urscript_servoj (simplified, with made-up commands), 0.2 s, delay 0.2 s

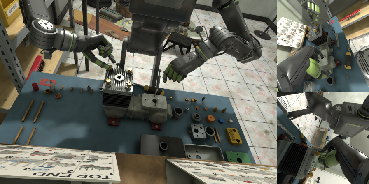R joints 53 64 -61 96 143 -81 -159, 393 -186 235, 30 81 -50, -93 37 5, 10, tips 15 29 125, 15 65 126, 6 43 74, -10 40 66, -21 39 60. L joints 40 40 -46 124 67 -77 -8, 370 72 182, 0 0 -100, -31 95 0, 39, tips 15 -10 124, 15 -84 125, 7 -43 74, -10 -40 66, -21 -39 60. Torso joints 453. Base. Camera 892 -154 662, -66 13 -74, -1 98 18
right: servoj([0.9247, 1.1251, -1.0732, 1.6819, 2.4948, -1.4115, -2.7804])
right: rq_move(229)
right: set_thumb([0.015, 0.029, 0.125])
right: set_index([0.015, 0.065, 0.126])
right: set_middle([0.006, 0.043, 0.074])
right: set_ring([-0.010, 0.040, 0.066])
right: set_little([-0.021, 0.039, 0.060])
left: servoj([0.7067, 0.7006, -0.8099, 2.1646, 1.1734, -1.3463, -0.1350])
left: rq_move(151)
left: set_thumb([0.015, -0.010, 0.124])
left: set_index([0.015, -0.084, 0.125])
left: set_middle([0.007, -0.043, 0.074])
left: set_ring([-0.010, -0.040, 0.066])
left: set_little([-0.021, -0.039, 0.060])
set_torso([0.453])
set_base([0.000, 0.000, 0.0000])

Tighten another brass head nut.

right: servoj([0.8405, 1.0955, -1.0006, 1.6609, 2.4485, -1.4239, -2.7903])
right: rq_move(228)
right: set_index([0.015, 0.064, 0.125])
left: servoj([0.7051, 0.7008, -0.8108, 2.1638, 1.1718, -1.3447, -0.1362])
left: set_thumb([0.015, -0.009, 0.125])
left: set_ring([-0.010, -0.040, 0.065])
set_torso([0.454])
